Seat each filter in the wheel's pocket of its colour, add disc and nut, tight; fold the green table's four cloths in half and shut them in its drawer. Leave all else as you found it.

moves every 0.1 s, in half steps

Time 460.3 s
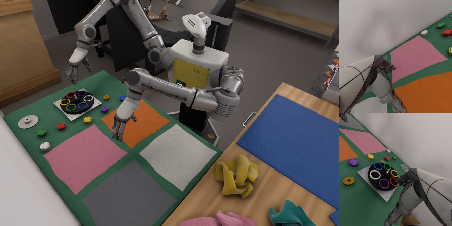C546 R391671482500600500449500414104t509490633i525612635m507613635r489613631e444591574 L461674396500600500550500586104t509510633i525388635m507387635r489387631e557627389

R503498500 L503498500
hold
Rr500489501
Rr499455493
Ri501500500r499437468
Rr500448443
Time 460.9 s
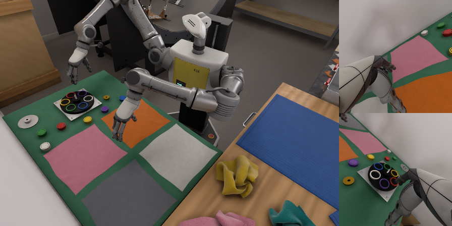C546 R391672482500600500449500414104t509490633i525612635m507613635r488567622e444591574 L461674396500600500550500586104t509510633i525388635m507387635r489387631e557627389

Rr500477450
hold
Rr501500492
Rr501500498
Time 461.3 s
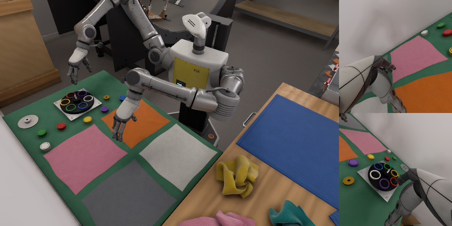C546 R391672482500600500449500414104t509490633i526612635m507613635r489543572e444591574 L461674396500600500550500586104t509510633i525388635m507387635r489387631e557627389

hold
R506494494497498500500
R508490483492494500500e489510503
R511484471486490500500e485516507
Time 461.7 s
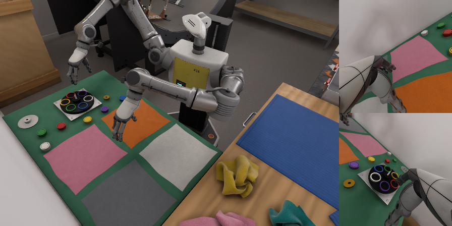C546 R392670480500600496452497412104t509490633i526612635m507613635r489544571e444592575 L461674396500600500550500586104t509510633i525388635m507387635r489387631e557627389

R513478463480486501500e479522510
R514470453475484501500e473528513
R513464446469482501500e466534515
R510458440465482502500e462542517
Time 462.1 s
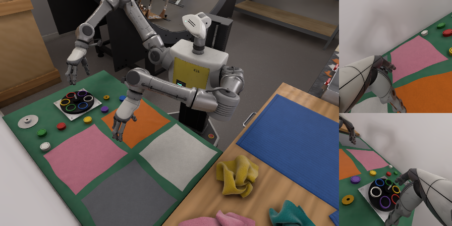C546 R394664468501598478463480409104t509490633i526612635m507613635r489544571e439597578 L461674396500600500550500586104t509510633i525388635m507387635r489387631e557627389

R507452440462484505500e458548515
R503450439461486507500e455554515
R497450442461490507500e449560513
R491456445463494507500e446566507
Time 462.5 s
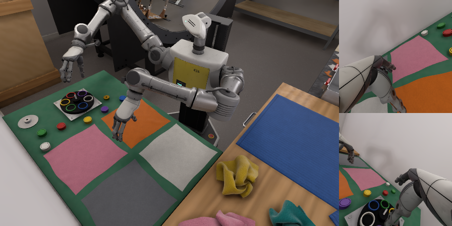C546 R394655457501590456471458414104t509490633i526612635m507613635r489544571e431606580 L461674396500600500550500586104t509510633i525388635m507387635r489387631e557627389

R489466448466496507500e445570503
R487480452472498506500e443574496
R493500455482500505500e442576489
R503518453490498505500e440578479
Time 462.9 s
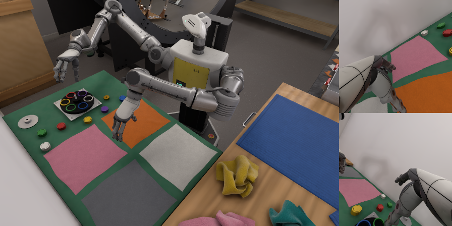C546 R391651445499580440475441423104t509490633i526612635m507613635r489544571e421619580 L461674396500600500550500586104t509510633i525388635m507387635r489387631e557627389

R516536451499492501500e441576469
R528548453507488501500
R533554454517486505500
R527554463526486511500
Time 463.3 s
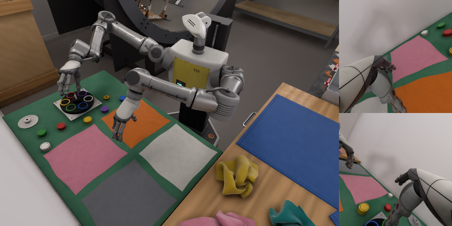C546 R396662435503584446483447417104t509490633i526612635m507613635r489544571e411633573 L461674396500600500550500586104t509510633i525388635m507387635r489387631e557627389

R522550471534482516500
R521542481540474519500
R534534491543464519500e466540429
R550524500541456514500e471532429
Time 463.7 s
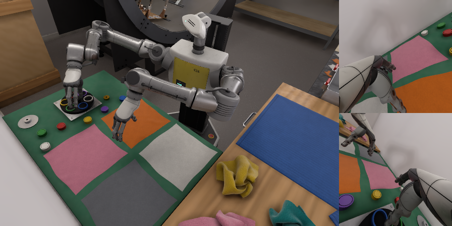C546 R401672433501596471507471404104t509490633i526612635m507613635r489544571e403642560 L461674396500600500550500586104t509510633i525388635m507387635r489387631e557627389

R561512508537448513500e475528427
R568500512531440510500e480522428
R570494517526438508500e484514430
R566488518520440505500e488508437
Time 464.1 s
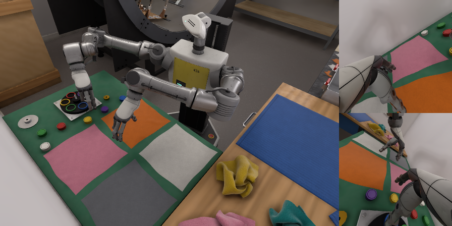C546 R415673436501600492548492412104t509490633i526612635m506613635r489544571e399646547 L461674396500600500550500586104t509510633i525388635m507387635r489387631e557627389

R557486518516446504500e491506445
R547484517511452503500e495504453
R536486515509462503500
R526488513506472500500
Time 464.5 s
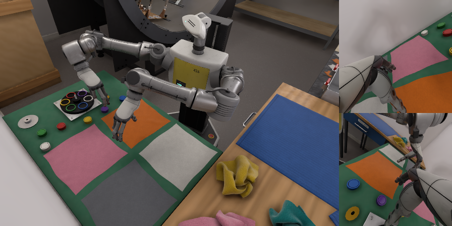C546 R424670440500600499573500432104t509490633i526612635m506613635r489544571e398646538 L461674396500600500550500586104t509510633i525388635m507387635r489387631e557627389

R514492508503486500500
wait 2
R503498500500500500500
hold
Rt500503501i500498501m500498500
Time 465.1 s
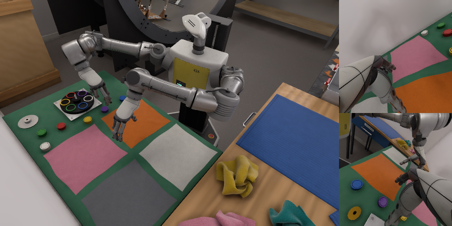C546 R425670441500600500576500435104t509490633i526612635m506613635r489544571e398646537 L461674396500600500550500586104t509510633i525388635m507387635r489387631e557627389

R501500501t500504501m500499500
R501502501t500510502i500496501m500496500r500500499
R503508500t500503500i500499500m500497500r501500500
R503512500t500502499i500500499m500495500r500500501
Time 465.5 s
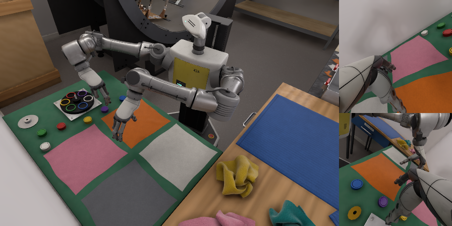C546 R424671441500600500576500435093t510498635i526605637m506609635r489544571e398647537 L461674396500600500550500586104t509510633i525388635m507387635r489387631e557627389

R504516501t500500499m500495500r500500501
R504518501t500503499i500501498m500495500
R506518500t501504500i500499498m500495500
R506518500t501505500i500496498m500495500
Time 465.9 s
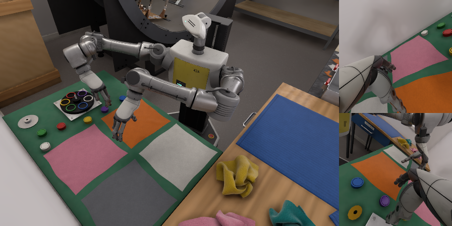C546 R425675441500600500576500435087t510500634i525604636m506603635r489544572e398648538 L461674396500600500550500586104t509510633i525388635m507387635r489387631e557627389

R504520501t501505500i500498499m500495500
R504520501t501505500i500496500m500495500
R504518501t501504500i500494500m500495500
R506520500t501505500m500495500
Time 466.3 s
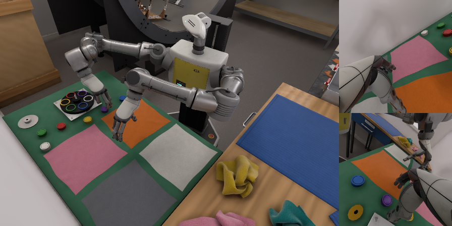C546 R425679441500600500576500435076t511505634i525598635m506597635r489544572e398650538 L461674396500600500550500586104t509510633i525388635m507387635r489387631e557627389

R506520500t501505500i500495500m500495500
R506518500t500505500m500498500r500500499
R504516501t501517499i500491500m500492499r500500497
R504514501t500502500i500497500m501497500r500500499
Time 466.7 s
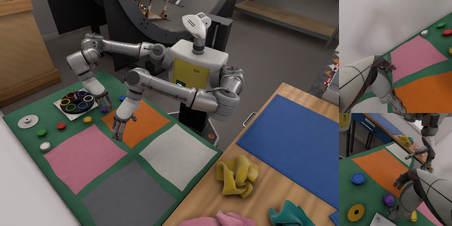C546 R426683440500600500576500435061t513514634i525592635m506591635r489544571e398651539 L461674396500600500550500586104t509510633i525388635m507387635r489387631e557627389

R503510500t500502500i500496500m501495500r500500501
R503504500t500501500i500498500m500499500
Rt501510500i500495500m500496500r500500498
R503498503t500500501i500499500m500499500r500500501
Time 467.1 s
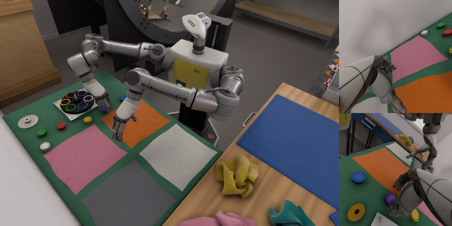C546 R426685440500600500576500435051t514520634i525587635m507587635r489544571e397652539 L461674396500600500550500586104t509510633i525388635m507387635r489387631e557627389

Rt499496500i500499500m500499500r500500501
hold
R503498500
hold
hold
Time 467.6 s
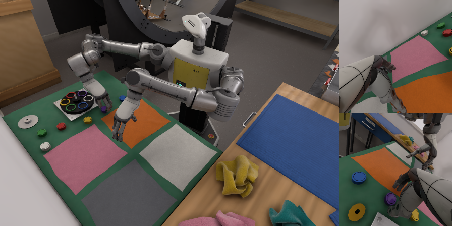C546 R426685441500600500576500435054t513516634i525586635m507586635r489544572e397652539 L461674396500600500550500586104t509510633i525388635m507387635r489387631e557627389

R506496500
hold
hold
hold
R501500501t500501500i500499500
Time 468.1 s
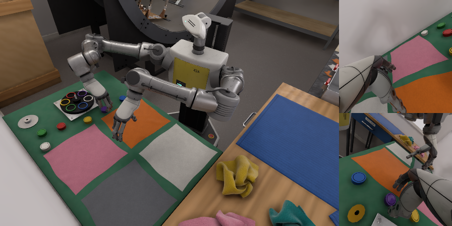C546 R426685440500600500576500435054t513516634i525586635m507586635r489544572e397652539 L461674396500600500550500586104t509510633i525388635m507387635r489387631e557627389

R501504501m500499500
R501510501t500505500i500498500m500498500r500500499
R503514500t500501500m500499500r500500499
R503514500t500503500m500499500
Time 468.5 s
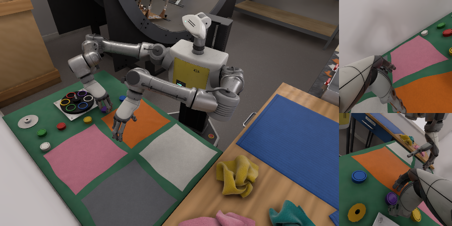C546 R426687440500600500576500435050t513518634i525584635m507584635r489544571e397653539 L461674396500600500550500586104t509510633i525388635m507387635r489387631e557627389

R501514501t500499500m500500501r500500501
R501512501m500499500r500500501
R503508503t500499500
hold
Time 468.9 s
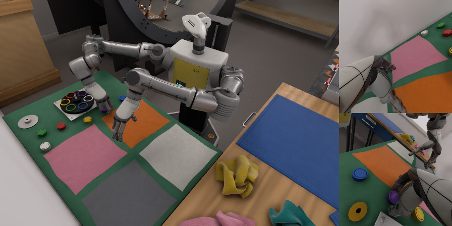C546 R426690441500600500576500435050t513518634i525584635m507584635r489544572e397654540 L461674396500600500550500586104t509510633i525388635m507387635r489387631e557627389

R503498500
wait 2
Rt500501500i500498500m500499500
Rt501504500i500495500m500496500
Rm500496500
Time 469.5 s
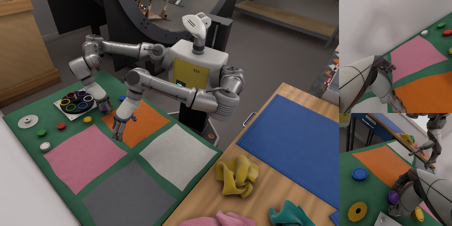C546 R426690440500600500576500435047t513519634i525582635m507582635r489544572e397654540 L461674396500600500550500586104t509510633i525388635m507387635r489387631e557627389

Rt501504500i500495500m500496500
Rt501503500i500495500m500496500
Rt500503500i500495500m500496500
Rt500503500i500495500m500496500
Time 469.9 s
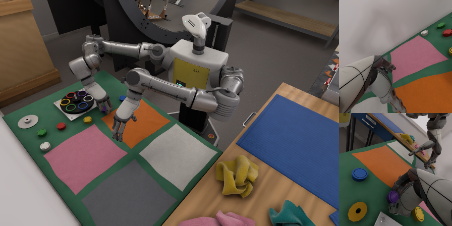C546 R426690440500600500576500435037t514523634i525576635m507577635r489544572e397654540 L461674396500600500550500586104t509510633i525388635m507387635r489387631e557627389

Rt500503500i500495500m500496500
Rt501504500i500495500m500496500
Rt500499500i501500500m500495500
Rt500505499i500497499m500498499r500500499
Rt501513497i499494498m500496498r500500497
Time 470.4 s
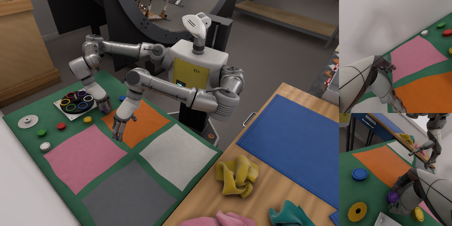C546 R426690440500600500576500435032t514523634i526572636m507572635r489544572e397654540 L461674396500600500550500586104t509510633i525388635m507387635r489387631e557627389

Rt501516497i499493498m500496498
Rt501512498i499495499r500500497
Rt501512498i499493499m500495499r500500497
Rt501512497r500500497
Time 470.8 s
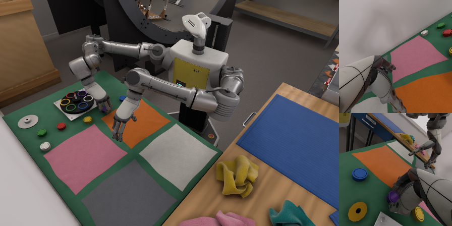C546 R426690440500600500576500435030t514526634i526572635m507573635r489544568e397654540 L461674396500600500550500586104t509510633i525388635m507387635r489387631e557627389

Rt501513497i499493498m500494498r500500497
Rt501513497r500501497
R501492501t501513498i499492498r500501497
R501484501t501514497r500501497
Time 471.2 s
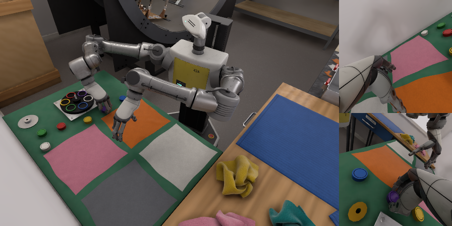C546 R426690440500600500576500435030t514526634i526571635m507573635r489545564e397654540 L461674396500600500550500586104t509510633i525388635m507387635r489387631e557627389

R503470500t501514497r500501497e500488492
R501460501t501515497e501480490
R493450507500494500500t501515497m499494498r500501499e501482493
R483450515500490500500t501515497m499493498r500501499
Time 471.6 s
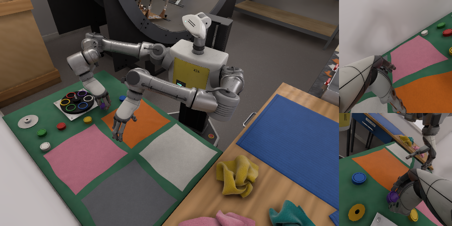C546 R426682441500600500577500436030t515526634i526571636m507573635r489546561e398650539 L461674396500600500550500586104t509510633i525388635m506387635r489387631e557627389

R468462525500486500500t501516496i499491497
R454480534501484501500t501517496
R447492538503484500500t501517496m500493497
R447496538500484500500t501517496
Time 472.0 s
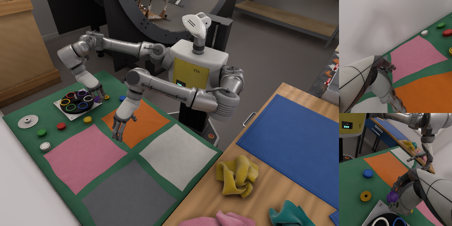C546 R418677446500600500583500444030t515526634i526571635m506572635r489546560e398649542 L461674396500600500550500586104t509510633i525388635m507387635r489387631e557627389

R449498537500484500500t501517496
R447498538501484501500t501517496
R447498538501484501500t501517496
R449500540503482500500t501517496
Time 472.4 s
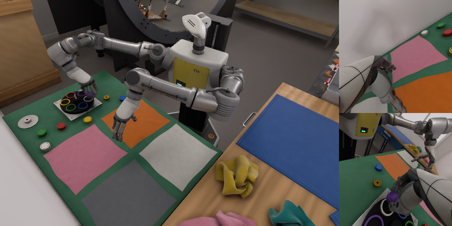C546 R405677455500600499589499455029t515526634i526571635m506572635r489546560e398649545 L461674396500600500550500586104t509510633i525388635m507387635r489387631e557627389

R447500538501482501500t501517496
R449500537501484501500t501517496
R457502531501490501500t501517496e500496497
R468506525t501517496e500498500
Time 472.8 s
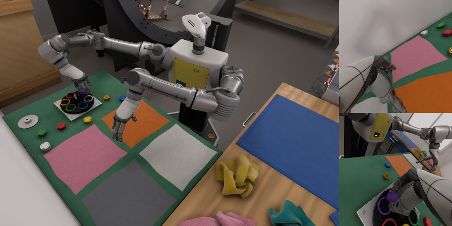C546 R395678462501600499594499465029t515526634i526571635m506572635r489546560e399649546 L461674396500600500550500586104t509510633i525388635m507387635r489387631e557627389

R482510516501498501500t501517496
R493512507t501517496
R501508501t501517496
R503502500501500501500t501517496
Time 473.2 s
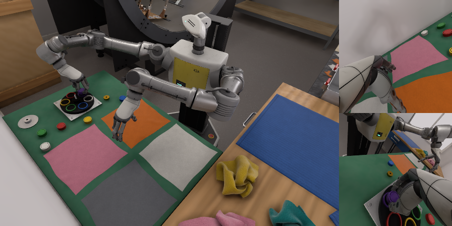C546 R392680464501600500594499465029t515526634i526571635m506572635r489546560e399649546 L461674396500600500550500586104t509510633i525388635m507387635r489387631e557627389

Rt501517496
Rt500517496
Rt500517496
R504500501t500517496
R503502503t500517496
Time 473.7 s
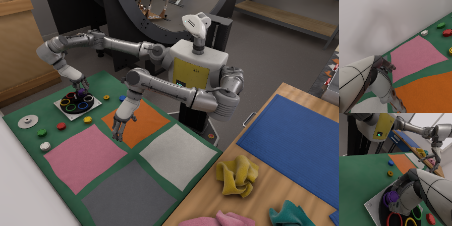C546 R392681464500600500594500465029t515526634i526571635m506572635r489546560e399649546 L461674396500600500550500586104t509510633i525388635m507387635r489387631e557627389

R501504501t500517496
R501504501t500517496
R503504500t500517496
R503504500t500517496
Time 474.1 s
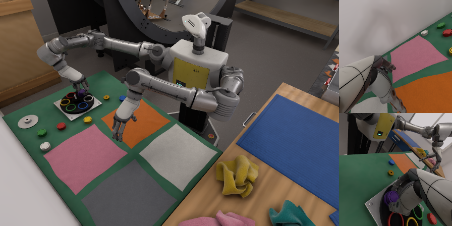C546 R392682464500600500594500465029t515526634i526571635m506572635r489546560e399650547 L461674396500600500550500586104t509510633i525388635m507387635r489387631e557627389

R501504501t500517496
R503502503t500517496m500494498
Rt500517496i498492498
Rt500517496
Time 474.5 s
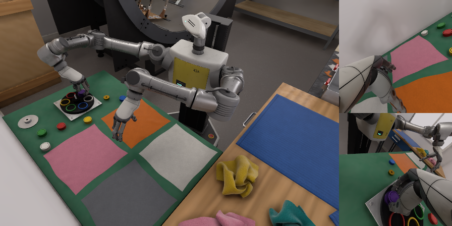C546 R392683464500600500594500465030t515526634i526571635m506572635r489546560e399650547 L461674396500600500550500586104t509510633i525388635m507387635r489387631e557627389

R503498500t500517496
Rt500517496i498491498
Rt500513497i499493498m500495498
Rt500504499i500498499m500498499
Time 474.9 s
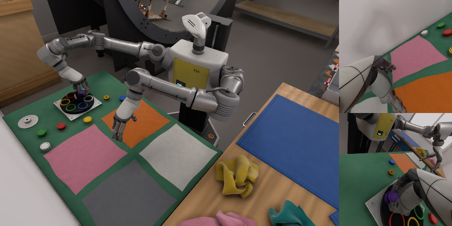C546 R392683464500600500594500465030t514526634i526571635m506573635r489546560e399650547 L461674396500600500550500586104t509510633i525388635m507387635r489387631e557627389

Rt500499500i501500500m500501500
Ri500501500
Rm500501500
Rt500499500i499501500m500501500
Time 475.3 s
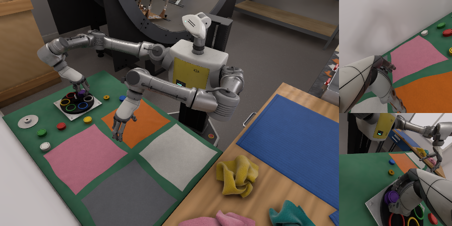C546 R392683464500600500594500465033t514524634i526573635m506574635r489546560e399650547 L461674396500600500550500586104t509510633i525388635m507387635r489387631e557627389

Rt500497500i500503500m500503500
Rt499494500i500509500m500507500r500499503
Rt499495500i500508500r500499506
Rt500498500r500499507
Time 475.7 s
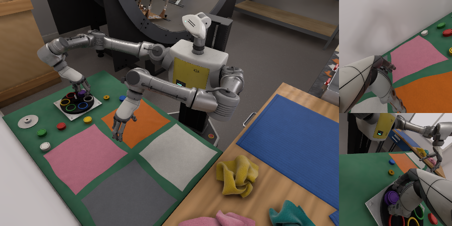C546 R392683464500600500594500465046t513519634i526581635m507581635r489545564e399650547 L461674396500600500550500586104t509510633i525388635m507387635r489387631e557627389

Rt500501500r500499506
Rr500499505
Rt500500499i500501500m500501500r500499504
R501492501t500499500
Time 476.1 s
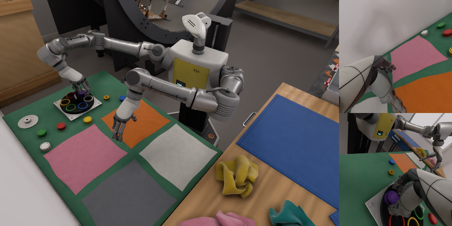C546 R392683464500600500594500465046t514520634i526582635m507582635r489544571e399650547 L461674396500600500550500586104t509510633i525388635m507387635r489387631e557627389

R501486501m500502500
R504474501
R504466501t500499500i500501500
R503462500
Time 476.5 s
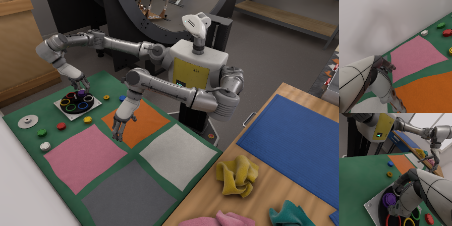C546 R392678464500600500594500465049t513518634i526583635m507583635r489544571e399649546 L461674396500600500550500586104t509510633i525388635m507387635r489387631e557627389

R503466500t500498500i500502500m500501500
R503472500
R501480501
hold
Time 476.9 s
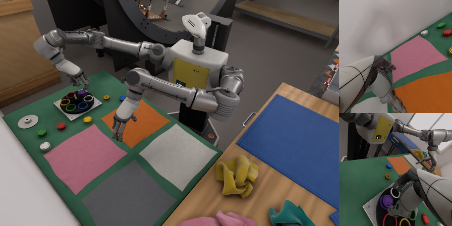C546 R392673464500600500594500465051t513517634i526584635m507584635r489544571e399648545 L461674396500600500550500586104t509510633i525388635m507387635r489387631e557627389

hold
hold
R503496500500502500500
R504496498
R506494497500506500500
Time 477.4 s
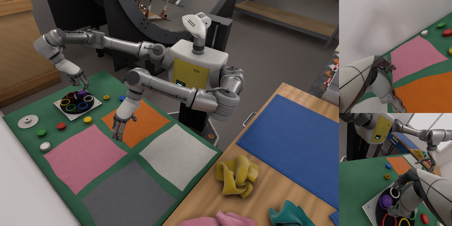C546 R392673464500600500593500464051t513517634i526585635m507584635r489544571e399648545 L461674396500600500550500586104t509510633i525388635m506387635r489387631e557627389

R506492494500508500500
R504490493499510501500
R505490491499512501500
R505488489500516500500
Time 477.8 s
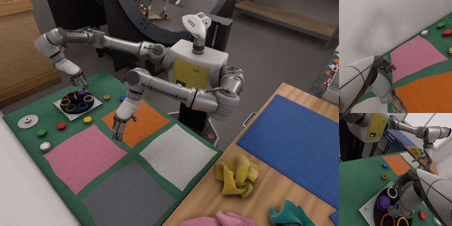C546 R392671462500600500590500457051t513517634i526585635m507584635r489544571e399647545 L461674396500600500550500586104t509510633i525388635m507387635r489387631e557627389

R507486487500518500500
R505486483500522500500
R505486480500524500500
R504486476499526501500
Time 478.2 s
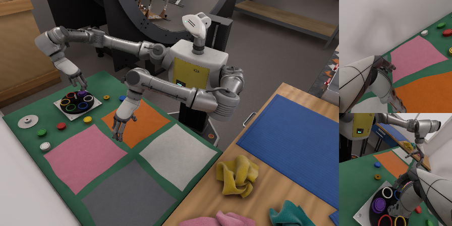C546 R393669459500600501583500445051t513517634i526585635m507584635r489544571e399646545 L461674396500600500550500586104t509510633i525388635m507387635r489387631e557627389

R504488473499528501500
R501490470499532501500e500494497
R498494468499534499500e500490494
R496494463500536500500e501494496
